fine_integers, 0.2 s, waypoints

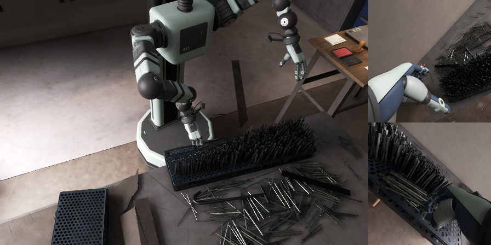R 425 -146 89, 11 15 -98, 96 -27 6, 0, tips 15 32 90, 16 44 92, 6 37 57, -8 35 51. L 504 222 409, 0 0 -100, -100 0 0, 81, tips 13 10 103, 18 -89 104, 3 -89 105, -11 -90 102. Base. Camera 1032 -665 1161, -53 38 -76, 54 84 4
42511,-14603,8887,-24433,-18635,-2784,0,1491,3198,9032,1641,4444,9224,551,3656,5721,-837,3495,5100,50436,22153,40907,22208,-22204,-29,8060,1261,1029,10332,1773,-8900,10427,338,-8949,10526,-1055,-9013,10209,0,0,0

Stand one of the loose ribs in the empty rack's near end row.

44064,-13982,11582,-24449,-22212,-389,0,1461,3450,8824,1641,4043,9024,548,3655,5759,-837,3495,4999,50394,22117,40897,22208,-22209,-15,8060,1261,1029,10332,1773,-8900,10427,338,-8949,10526,-1055,-9013,10209,42,-46,7
